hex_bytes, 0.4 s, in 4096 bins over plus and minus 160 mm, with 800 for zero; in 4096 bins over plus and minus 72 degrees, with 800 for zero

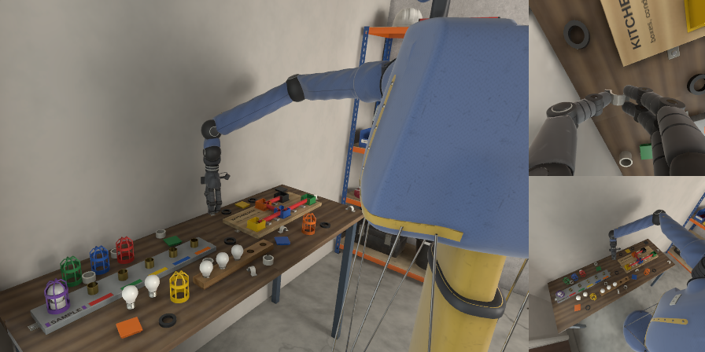R -206 665 1479, -1 100 1, 43 1 -90, 18, tips 0 -21 176, 15 20 177, -15 20 178. Base. Camera 744, 2 32 95, 100 -5 0

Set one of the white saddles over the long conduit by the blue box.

CDC9957137F77FD6F2FB480081B7FE8007E27FB8007F27FC800800800
